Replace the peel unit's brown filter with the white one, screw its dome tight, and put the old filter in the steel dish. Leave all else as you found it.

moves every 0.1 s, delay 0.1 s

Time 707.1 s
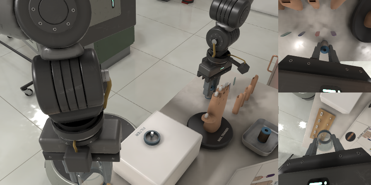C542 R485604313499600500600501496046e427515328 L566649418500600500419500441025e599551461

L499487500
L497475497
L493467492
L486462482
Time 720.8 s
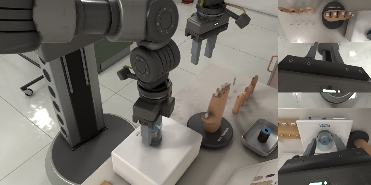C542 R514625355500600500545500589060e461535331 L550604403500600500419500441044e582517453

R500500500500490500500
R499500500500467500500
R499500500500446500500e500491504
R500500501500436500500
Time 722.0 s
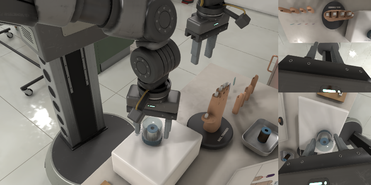C542 R514625355500600500401500512060e462527336 L550604403500600500419500441044e582517453

R500500500500433500500
R500499500500434500500
R500500500500434499500e501488508
R500500500501434499500e500494503
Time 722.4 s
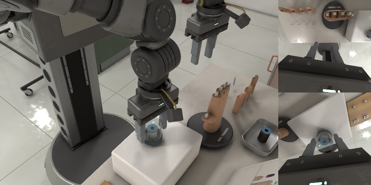C542 R514625355499600500429499430060e463522339 L550604403500600500419500441044e582517453

R500500500500434500500
R500500500500434500500e500499501
R500500500500433500500e499501499
R499500500500433500500
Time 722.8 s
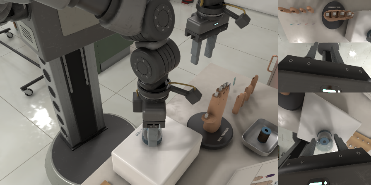C542 R514625355500600500509500400060e464520341 L550604403500600500419500441044e582517453

R500500500500434500500e499502498
R500500500500434500500
R500500500500434500500e499502498
R500500500500433500500e500500499
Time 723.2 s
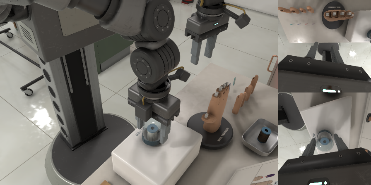C542 R514625355500600500583500444060e463521340 L550604403500600500419500441044e582517453

R500500500500438500500
R500500500500450500500
R500500500500466500460
R500500500500482500460
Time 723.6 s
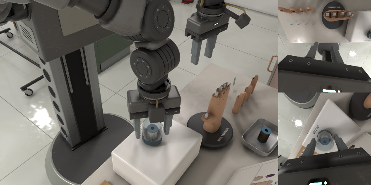C542 R514625355500600500598500522060e464520341 L550604403500600500419500441044e582517453

R500499500500494500460
R500499500500499500460
R499499500500500500490
R499499500500500500490
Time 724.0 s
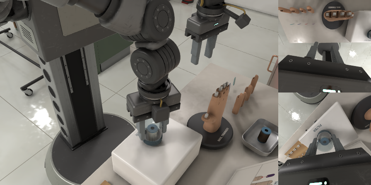C542 R514625355500600500593500537047e464519341 L550604403500600500419500441044e582517453

R499499500500510500490
R499499500500532500500
R499500500500553500500
R499500500500564500500
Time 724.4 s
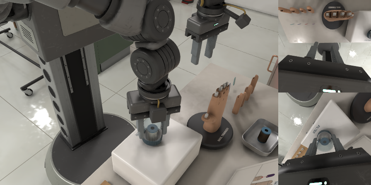C542 R514626355500600500599500512047e464520341 L550604403500600500419500441044e582517453

R500500500500566500500e498510493
R500500500500567500500
R500500500500566500500
R500500500500567500500
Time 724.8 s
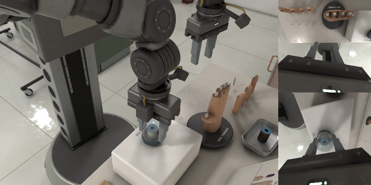C542 R514626355500600500572500431047e463524338 L550604403500600500419500441044e582517453

R500500500500566500500e498509493
R500500500500566500500
R500500500500567500500
R500500500500567500500
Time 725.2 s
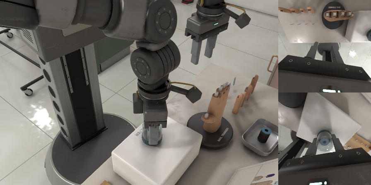C542 R514626355500600500493500400047e462529335 L550604403500600500419500441044e582517453

R500500500500567500500e499510495
R500500500500566500500
R500500500500567500500
R500500500500567500500e499508496
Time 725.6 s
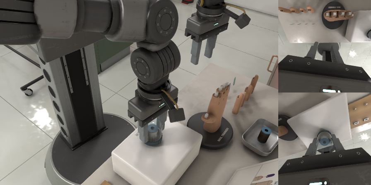C542 R514626355500600500418500443047e462533332 L550604403500600500419500441044e582517453

R500500500500566500500e500497501
R500500500500566500500
R500500500500566500500e499501499
R499500500500566500500e499499500
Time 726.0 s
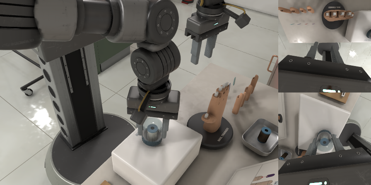C542 R514626355500600500404500528047e462534332 L550604403500600500419500441044e582517453

R499500500500566500500
R499500500500566500500e500499500
R499500500500567500500e500497501
R499500500500567500500
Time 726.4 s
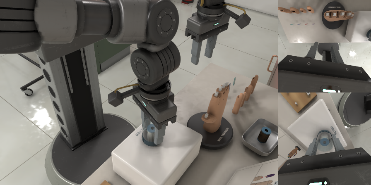C542 R514626355500600500461500592047e461535331 L550604403500600500419500441044e582517453

R499499500500562500500
R499499500500550500500
R499499500500535500500e500503499
R499499500500518500500
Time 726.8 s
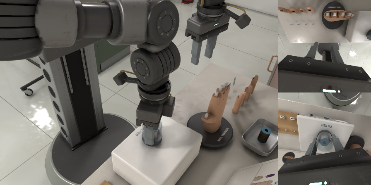C542 R514626355500600500530500595047e461537331 L550604403500600500419500441044e582517453

hold
hold
R499499500500500500515
R499499500500500500513
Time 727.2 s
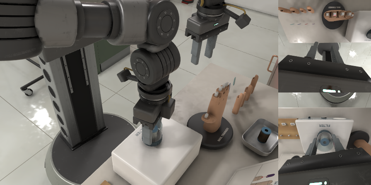C542 R514626355500600500545500589047e461537331 L550604403500600500419500441044e582517453

hold
hold
R501500500500498500500
R501500500500479500500
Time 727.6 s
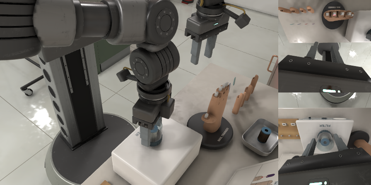C542 R513626355500600500545500589060e461537331 L550604403500600500419500441044e582517453

R500500500500456500500
R499500500500439500500e501490505
R500500500500435500500
R500500501500433500500
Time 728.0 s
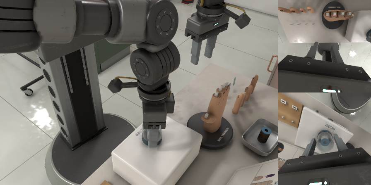C542 R514626355500600500488500599060e461535331 L550604403500600500419500441044e582517453

R500500501500434500500e501487506
R499500500500433500500
R500499499500434500500
R500499500500433500500
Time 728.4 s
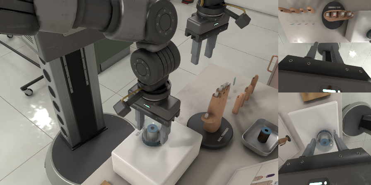C542 R514626355500600500415500553060e462530334 L550604403500600500419500441044e582517453

R500500500500434500500e501488507
R499500500500434500500
R500500500500434499500
R500499500500433499500e502488508
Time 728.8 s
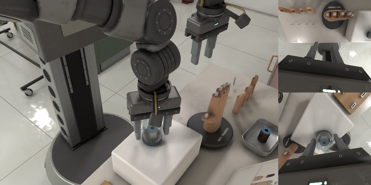C542 R514626355500600500405500468060e463526336 L550604403500600500419500441044e582517453

R500500500500434500500
R500500500500433500500
R500500501500434500500
R500499500500434500500e500497502
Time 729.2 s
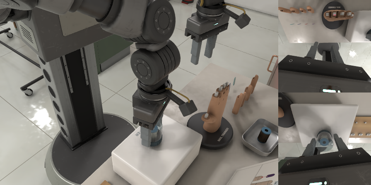C542 R514626355500600500466500406060e464522339 L550604403500600500419500441044e582517453

R500499500500434500500
R500500500501434500500e499502498
R500500500500433500500
R500500500500433500500e499503497
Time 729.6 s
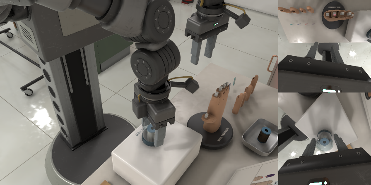C542 R514626355500600500551500414060e464521340 L550604403500600500419500441044e582517453

R500500500500434500500
R500500500501434500500
R500500500500434500500e499500500
R500499500500443500500
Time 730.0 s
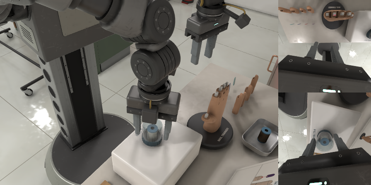C542 R514626355500600500599500485060e464521341 L550604403500600500419500441044e582517453

R499500500500457500460
R500499500500474500460
R500500501500489500460
R500500500500498500460
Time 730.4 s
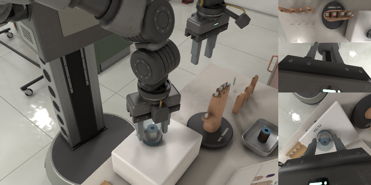C542 R514626355500600500593500537047e464520341 L550604403500600500419500441044e582517453

R499500500500502500490
R499500500500519500490
R499500500500542500490
R500501500500558500500
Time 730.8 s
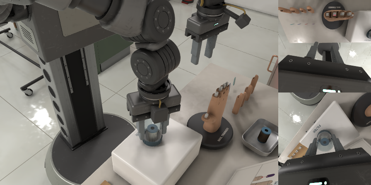C542 R514626355500600500597500523046e464521341 L550604403500600500419500441044e582517453

R500501500500563500500
R500501500500563500500e498510492
R500501500500564500500
R499501500500563500500
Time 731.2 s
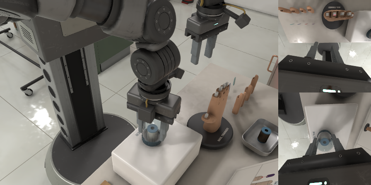C542 R514626355500600500583500444046e463525337 L550604403500600500419500441044e582517453

R499501500500564500500
R499501500500563500500e499510494
R499500500500563500500
R499501500500563500500
